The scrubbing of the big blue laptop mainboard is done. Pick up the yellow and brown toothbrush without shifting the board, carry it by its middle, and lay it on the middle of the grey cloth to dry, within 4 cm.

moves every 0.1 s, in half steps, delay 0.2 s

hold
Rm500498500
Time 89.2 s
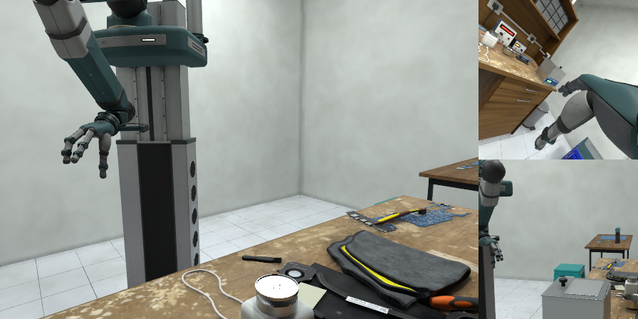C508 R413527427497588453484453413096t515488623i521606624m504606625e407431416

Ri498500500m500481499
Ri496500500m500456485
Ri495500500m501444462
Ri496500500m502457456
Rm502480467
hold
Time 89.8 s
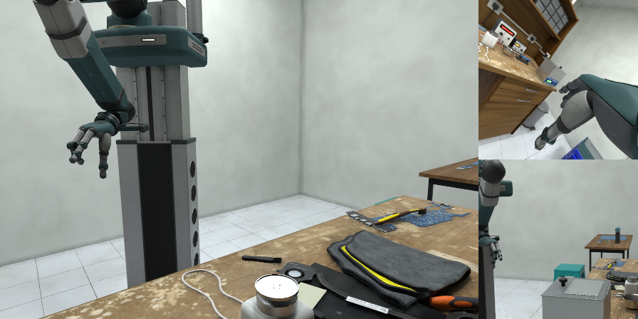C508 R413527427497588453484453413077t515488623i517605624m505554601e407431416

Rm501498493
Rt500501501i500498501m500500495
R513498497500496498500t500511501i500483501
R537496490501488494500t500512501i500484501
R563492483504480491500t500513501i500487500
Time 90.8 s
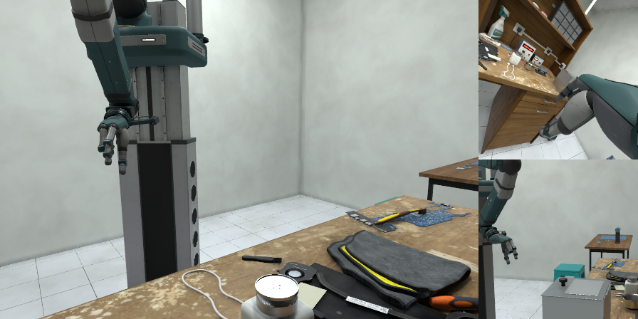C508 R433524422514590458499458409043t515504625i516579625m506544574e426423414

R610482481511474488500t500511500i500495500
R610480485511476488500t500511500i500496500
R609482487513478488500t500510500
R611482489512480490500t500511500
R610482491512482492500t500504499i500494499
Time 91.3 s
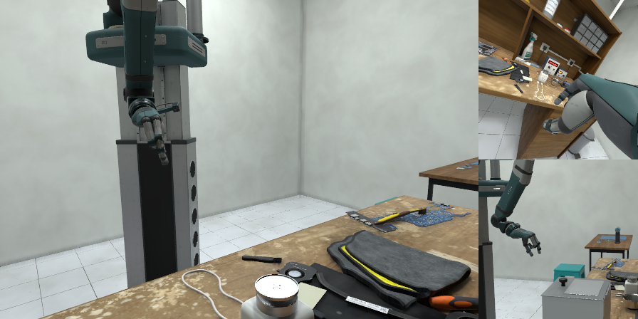C508 R461520418532591472516466407024t515517625i516569626m506544574e451406419

R610480493512482492500t501515496i502483495m500500497
R612480493512484492500t500505499i500495499m500500499
R611482495513486495500t501513497i501491497m500500498
R611484497513486495500t500497501i499507502m500500502
R611484499511488494500t499495502i498509502
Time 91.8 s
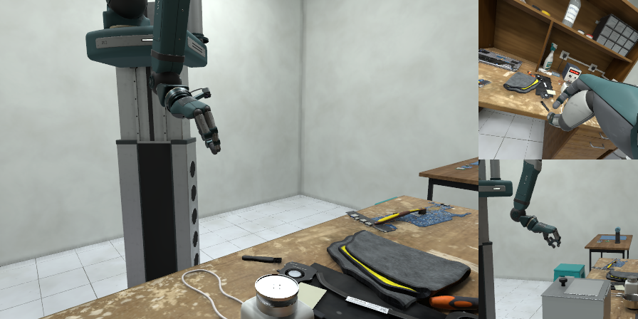C508 R490515416542590488528475407005t516531623i517557623m506544573e467391431

R612482502511488496500
R612482502511490496500
R612484503511490496500i500502500
R612486503511492498500i500501500
R614488504511492498500
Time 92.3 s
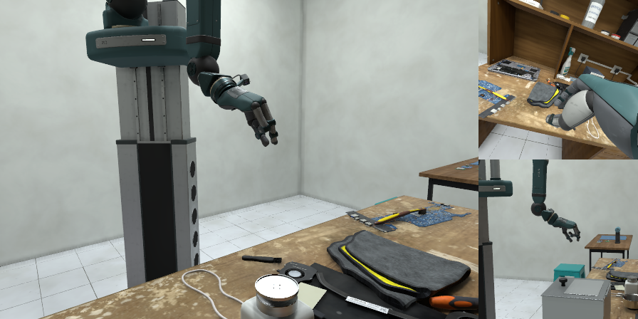C508 R519511416545589502537483409013t515527625i515566625m506544574e477383443

R611488505511492498500
R611488507509492498500
R611490507509494498500
R611492507508494500500
R613492508508494500500
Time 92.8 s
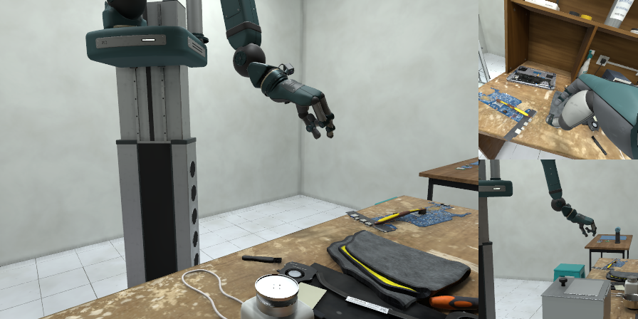C508 R549508417546588513543491410014t515526625i515566625m506544574e484383451

R610494509506494499500
R609496509506496499500
R603498508506496499500
R594500508504496499500
R574500506502496498500
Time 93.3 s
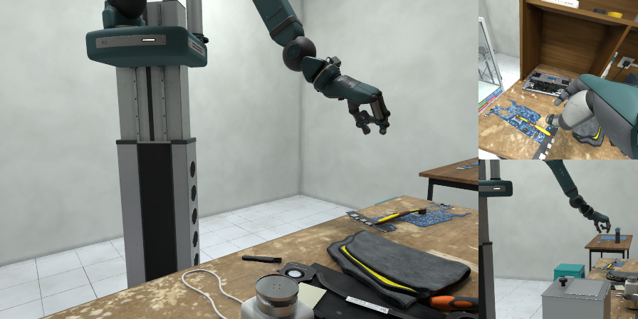C508 R578507420545587522548498412014t515526625i515566625m506544574e491392457

R556500504502498498500
R535500501
hold
hold
hold
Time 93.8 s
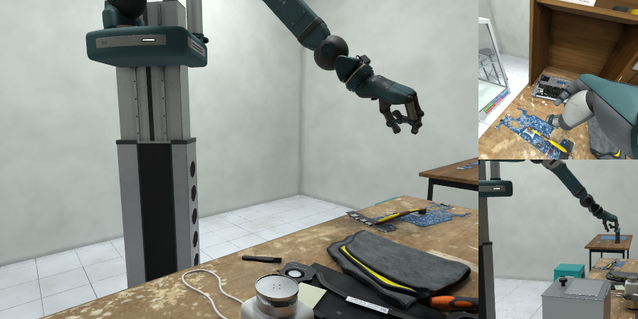C508 R594507421544586525550500413014t515527625i515566625m506544574e495404460

hold
R500500500
R500508500e500508500
R500520500e500522500
R500532500e500534500
R500542500e500544500
R500552500e500552500
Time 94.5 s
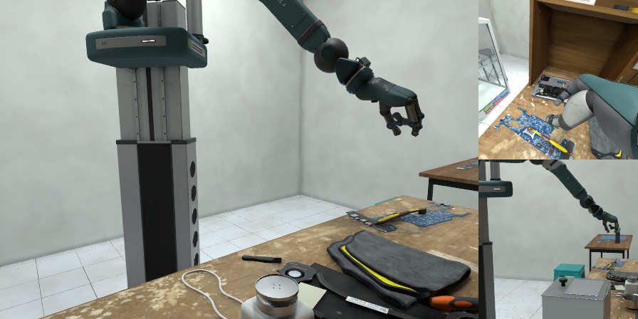C508 R594509421545586525549500413014t515527625i515566625m506544574e495407460

R498560500e500560500
R500556500e500554500
R500540500e500542500
R500538500e500540500
R498542500e500544500
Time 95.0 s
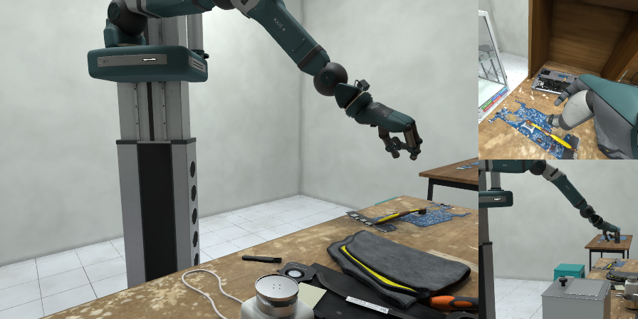C508 R594523421545586525549500413014t515527625i515566625m506544574e495420460

R498548500e500548500
R500548500e500548500
R500548502e500548500
R500544502e500544500
R500540500e500540500
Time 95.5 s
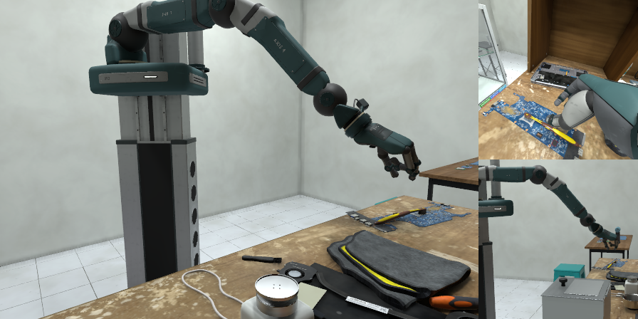C508 R594534421545586525549500413014t515527625i515566625m506544574e495432460

R500534500e500536500
R498532500e500534500
R498530500e500532500
R500520500e500522500
hold
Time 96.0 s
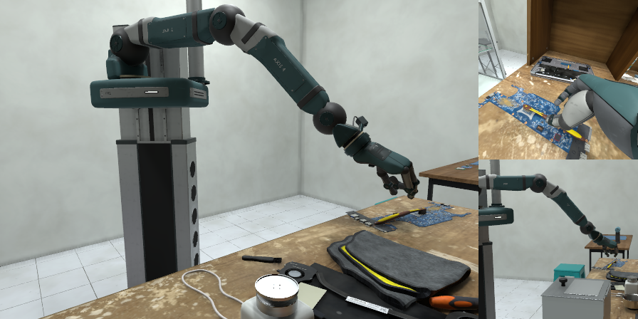C508 R594545421545586525549500413014t515527625i515566625m506544574e495442460

hold
hold
hold
hold
R500512500
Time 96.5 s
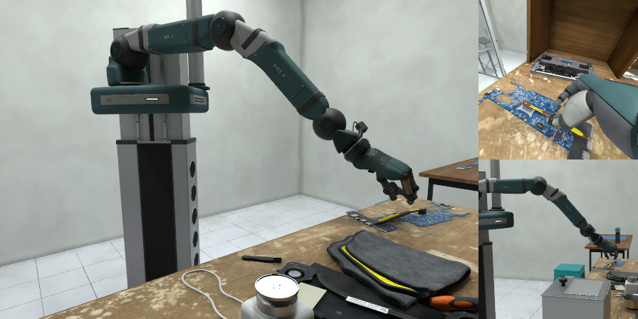C508 R594547421545586525549500413014t515527625i515566625m506544574e495445460

R502524500
R502534500
R502534498
R500530500
R500520500
R500510500
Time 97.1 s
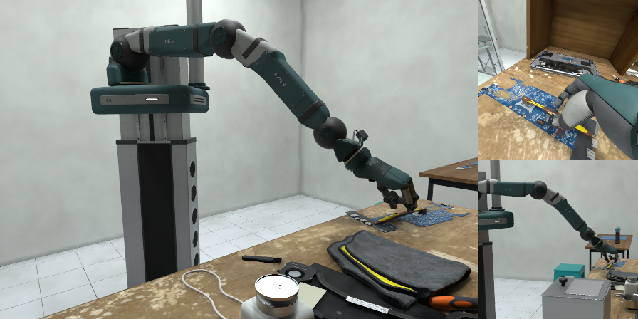C508 R594553421544586525550500413014t515527625i515566625m506544574e495451460

hold
hold
hold
Rt500506500i500496500
hold
Rt500506500i500496500
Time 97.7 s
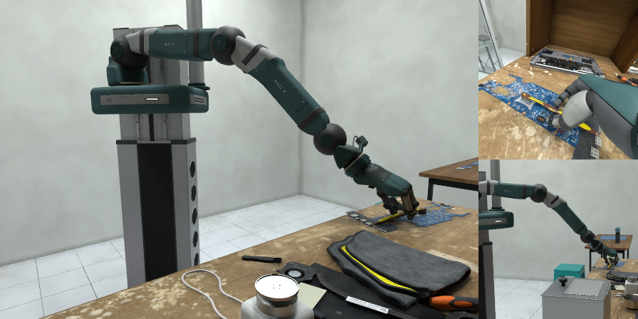C508 R594556421545586525549500413014t515527625i515566625m506544574e495454460

Rt500506500i500496500
Rt500505500i500496500
Rt500505500i501495500
Rt500506499i501495500
Rt500504499i500497499
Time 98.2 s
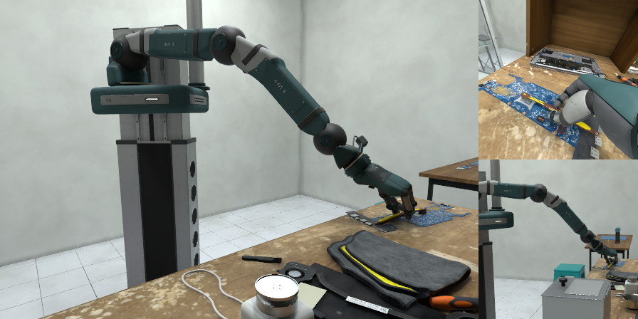C508 R594556421545586525549500413002t515535625i515561625m506544574e495454460

Rt501508497i501493497m500500498
Rt501513495i502488495m500500497
hold
Rt501513496i502488496m500500497
Rm500500497
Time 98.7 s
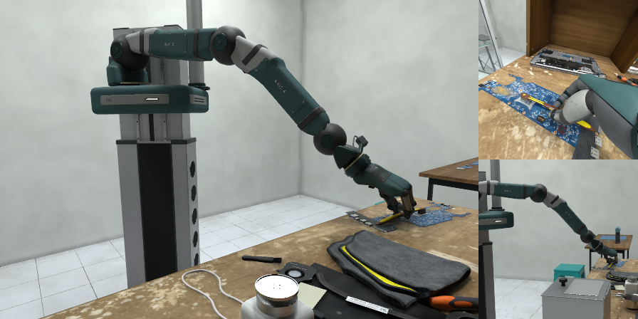C508 R594556421545586525549500413000t515537624i516559625m506544573e495454460

Rm500500497
Rm500500497
R498492498
R497480495m500500497
R491466486500502500500
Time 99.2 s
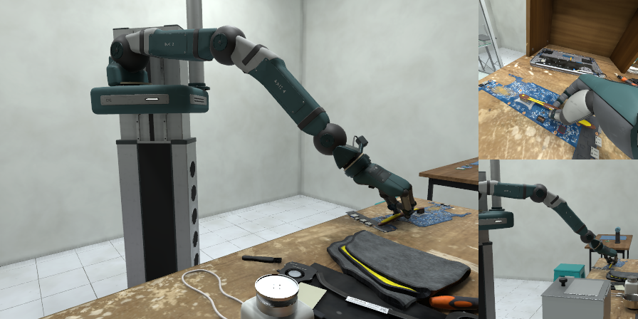C508 R594556421545586525549500413000t515538624i516559625m506544569e495454460

R482458472500506500500
R467458454500508500500t502512496m500500497
R455460435500512500500
R447466423500514500500
R443474414500516500500
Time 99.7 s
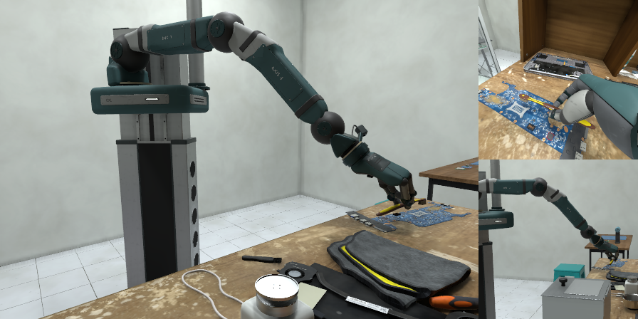C508 R590548415546586523546500411000t515538624i516559625m506544565e493445458

R440482409500516500500
R438488409500516502500
R436494409500516502500
R436502409500518500500
R439512411500516500500
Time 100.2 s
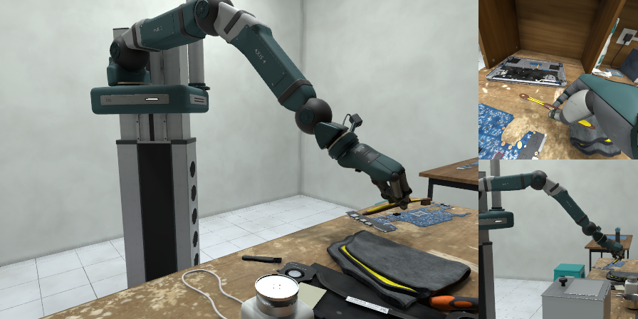C508 R576542393548586517534500406000t515538624i516559625m507544563e486437448

R444520416500514500500
R453530433500512500500
R467540454500508500500
R479542473500504500500
R490534488
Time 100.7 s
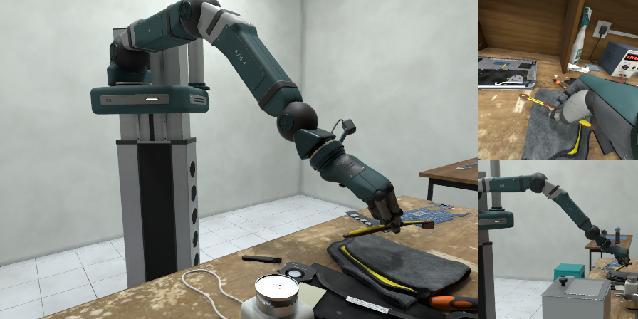C508 R562545372550586511521500402000t515538624i516559625m507544563e480442439

R495522495
hold
hold
hold
hold
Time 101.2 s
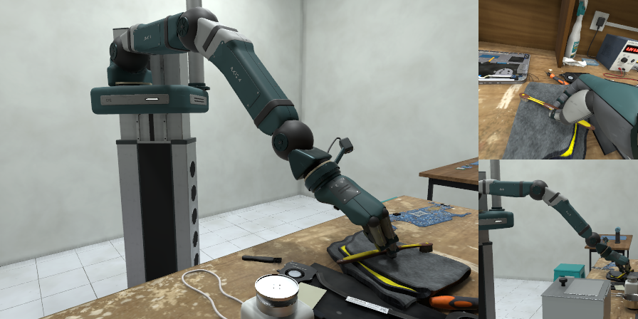C508 R559553369550586509519500402000t515538624i516559625m507544563e478450437

Rt502506498i501494498
R500500500t500501500i500499500
Rt500498500i500502500
Rt500496500i500504500
Rt500490500i500508500m500500502
Rt500490500i499508500m500499505
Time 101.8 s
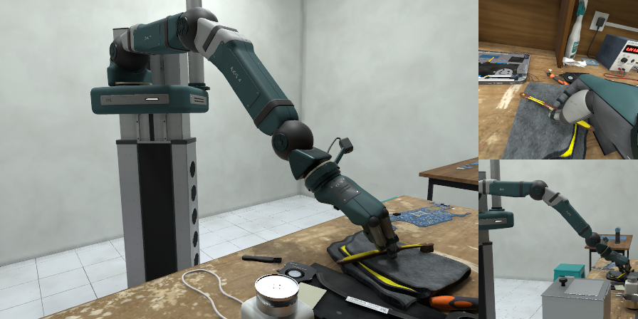C508 R559553368550586509519500402001t515536625i516560625m507544563e478450437

Rt500493500i499504500m500499504
Rt500498500i499500500m500499507
R500492500m500500503
R498476500i500499500
R498458502m500500502
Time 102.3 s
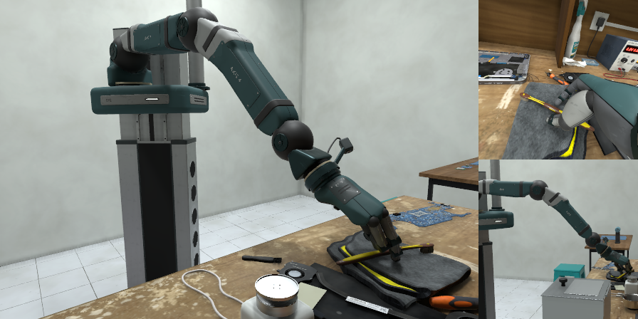C508 R559553368550586509519500402014t515526625i515568625m507543568e478450437

R495442505500500500500
R490432510
R483426515m500500502
R479430520m500501502
R479442522
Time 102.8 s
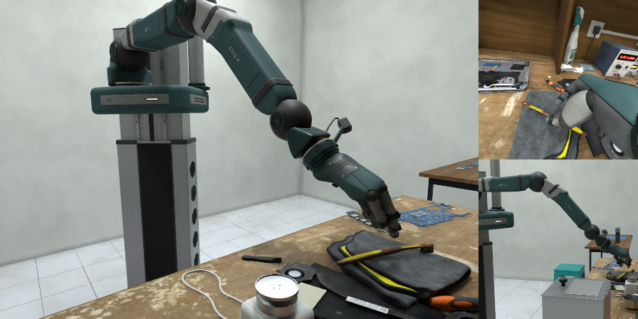C508 R558542369550586509519500402013t515527625i515567625m507543572e478438438

R484462519
hold
hold
hold
R500498500
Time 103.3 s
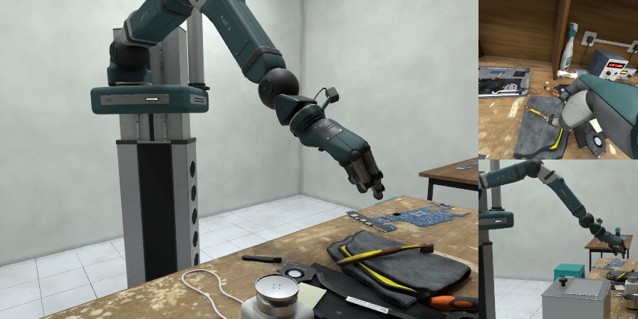C508 R553529374550586509519500402013t515527625i515567625m507543574e475423441

hold
hold
hold
hold
hold
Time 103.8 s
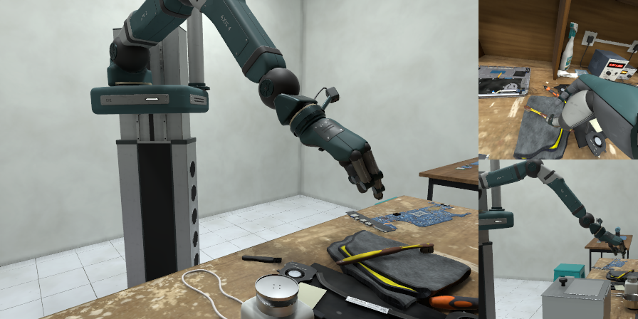C508 R554529374550586509519500402013t515527625i515567625m507543574e475423441

hold
hold
hold
hold
hold
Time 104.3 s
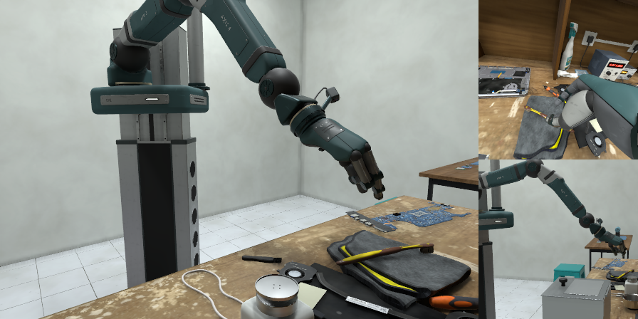C508 R554529374550586509519500402013t515527625i515567625m507543574e475423441

done
